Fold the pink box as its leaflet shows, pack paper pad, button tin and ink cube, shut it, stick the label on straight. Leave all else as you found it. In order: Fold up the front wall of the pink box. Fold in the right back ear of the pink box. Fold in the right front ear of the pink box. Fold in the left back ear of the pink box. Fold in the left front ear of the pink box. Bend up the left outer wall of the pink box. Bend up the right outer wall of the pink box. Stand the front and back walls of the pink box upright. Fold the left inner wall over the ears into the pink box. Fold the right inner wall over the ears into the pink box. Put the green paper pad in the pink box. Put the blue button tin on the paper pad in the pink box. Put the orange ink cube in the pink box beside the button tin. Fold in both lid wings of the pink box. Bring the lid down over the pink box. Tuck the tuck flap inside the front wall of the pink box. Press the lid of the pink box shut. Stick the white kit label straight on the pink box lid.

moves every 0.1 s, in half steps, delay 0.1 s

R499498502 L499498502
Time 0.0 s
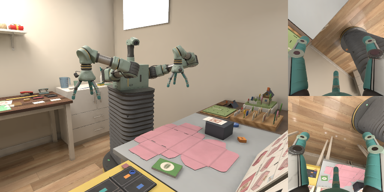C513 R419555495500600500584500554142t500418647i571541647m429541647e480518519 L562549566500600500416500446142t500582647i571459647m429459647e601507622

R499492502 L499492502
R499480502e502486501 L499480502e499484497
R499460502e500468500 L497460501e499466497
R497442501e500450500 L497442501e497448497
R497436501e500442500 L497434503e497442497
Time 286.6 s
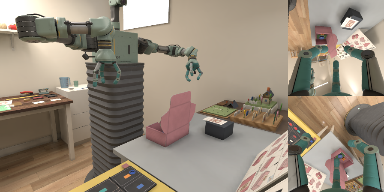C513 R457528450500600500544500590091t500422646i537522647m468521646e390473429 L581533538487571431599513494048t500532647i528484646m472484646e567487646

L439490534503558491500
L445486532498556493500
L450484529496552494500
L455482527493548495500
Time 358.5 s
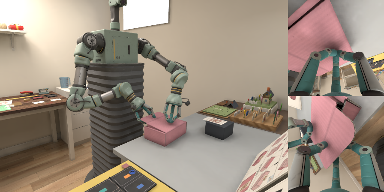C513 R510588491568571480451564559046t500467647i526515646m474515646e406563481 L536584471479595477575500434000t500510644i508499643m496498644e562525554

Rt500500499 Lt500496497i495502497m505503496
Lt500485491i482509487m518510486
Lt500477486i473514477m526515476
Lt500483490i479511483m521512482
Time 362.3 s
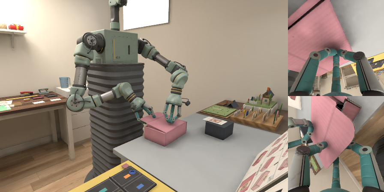C513 R510588491568571480451564559047t500466646i526515646m474515646e406563481 L536584471479595477575500434003t500512645i510498644m494497644e562525554

Lt500478486i473514478m527515476
Lt500485492i481509487m519511485
R496496505501500504500t500500501i495498500m504497500 Lt500492496i489505493m511507492
R484490516506498515500t500499500i490495500m509494500 Lt500499499i497500499m503503498
R472480526510498527500i490494500m509494500 L497500503t500503501i503498502m497500501
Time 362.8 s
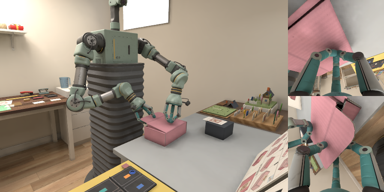C513 R510588491568571480450564559046t500466647i525514646m474515646e406563481 L536584471479595477575500434000t500509644i507500643m496498643e562525554

R467466533513496536500t500501499i490494500m510495500 L497506503t500503501
R475454529513496541500t500501500i491494500m510495500 L495514507
R492446518512494540500t500505499i496498498m504498498 L497518508500502500500t500494497i492503495m508505495
R509444503510494533500t500516496i486492491m513492492 L497518508t500484491i481509486m520511485
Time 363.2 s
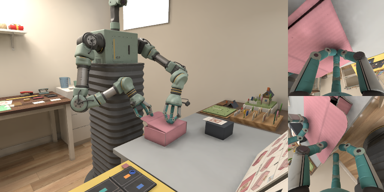C513 R505584496553584486439549562026t500466647i512507647m487508647e416565486 L536585471479595477575500434002t500512645i509499643m494498644e561526554

R525456488507494523500t500501500i501500500m499500500e597500519 L498516506t500477486i474513479m528515476
R533474478504496514500t500504502i500500503m499500503
R529500478t500507502m498502504 Lt500479487i475512480
R520514486m501500502 Li474512480m527515477
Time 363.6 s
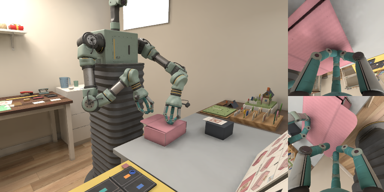C513 R509578494542590491431538562018t500473647i510505646m489506646e428565487 L536587472479595477574500433000t500509643i506500642m496499643e561527554

R509516493t500513500m502499500 Lt500479487m527515477
Rt500507497i491495495m510494495
Rt500501500i500500499m501499500
Rt500501499i499500499m501500499 Lt500482490i478510484m523513481
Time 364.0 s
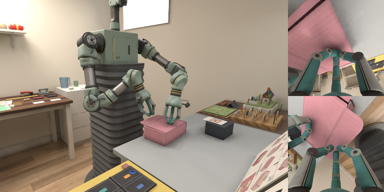C513 R511581492542590491431538562005t500486646i508504646m492505646e428565486 L536587472479595477574500433000t500509644i506500643m496499644e561527555

Rt500509497i490495494m510495494 L496506505t500489493i485506490m516509488
Rt500517491i480489486m519489486 Lt500495497i492502496m509505494
Rt500498502i503502502m497502502 Lt500502500i501498501m500501500
Rt500498502i500501501m500501501 Lt500500499i499499500m502502499
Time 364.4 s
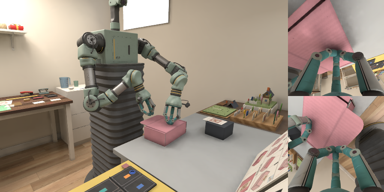C513 R511581492542590491431538562000t500491644i505502644m494502644e428565486 L536587472479595477574500433000t500509644i507500643m496499644e561527555

Rt500496502i504503502m496503502 Lt500490494i486506491m515509489
R500502500t500500501i502502501m498502501 L499508504t500480488i476512481m526514477
R500510500t500501501 L499510504t500478487i474513478m528515475
R500518500t500502500 L496512505i474512479
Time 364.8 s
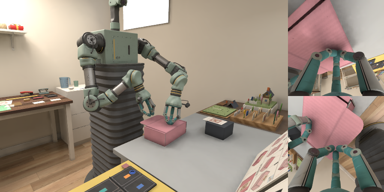C513 R511581492542590491431538562005t500488647i509505646m491504646e428565486 L536587472479595477574500433000t500509643i506500643m496499644e561527555

R499522502
R499526502500502500500
R499532502 Li473512479
R499534502 Lt500479487m528516476
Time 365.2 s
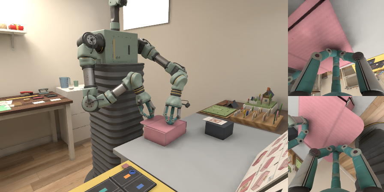C513 R511585492542590491431538562005t500490646i509505646m491505646e426565486 L536587471479595476575499433000t500508643i506500643m496498644e561527555

R500534500 Lt500480487i474512479m527516476
R500530500 L495510507
R503528499i502502502
R503524499i503503502 L496510505i473512478m528516475
